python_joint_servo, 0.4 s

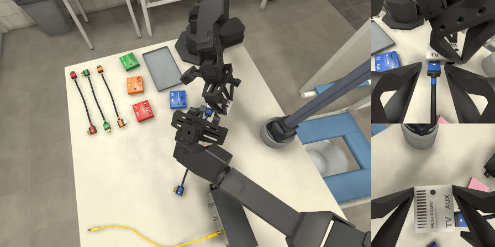R joints 66 -9 132 34 39 87, 136 -130 95, -17 48 -86, 73 65 22, 59. L joints 62 49 53 54 73 91, 202 -128 99, -60 -52 -60, -67 74 4, 37. Camera 361 84 623, -15 -37 -92, -92 40 -1
right.servo_j([1.143, -0.151, 2.296, 0.595, 0.682, 1.516])
right.gripper.move(0.059)
left.servo_j([1.076, 0.851, 0.917, 0.949, 1.282, 1.588])
left.gripper.move(0.037)

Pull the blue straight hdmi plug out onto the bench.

right.servo_j([1.141, -0.151, 2.296, 0.594, 0.684, 1.520])
right.gripper.move(0.054)
left.servo_j([1.076, 0.852, 0.917, 0.952, 1.283, 1.588])
left.gripper.move(0.014)
